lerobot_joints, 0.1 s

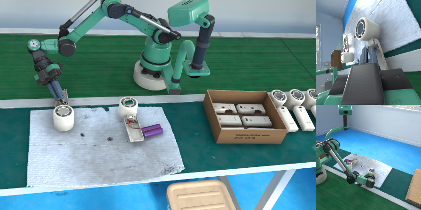R joints -3 62 136 57 111 -50, 343 160 60, -39 77 -51, 73 -8 -68, 5. Camera 348 1060 833, -26 -71 -65, -96 22 15
{"j1.pos": -3.2, "j2.pos": 61.9, "j3.pos": 136.5, "j4.pos": 57.1, "j5.pos": 110.5, "j6.pos": -50.2, "grip.pos": 6}

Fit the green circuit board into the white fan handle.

{"j1.pos": -1.6, "j2.pos": 68.1, "j3.pos": 137.8, "j4.pos": 63.8, "j5.pos": 113.1, "j6.pos": -45.8, "grip.pos": 26}
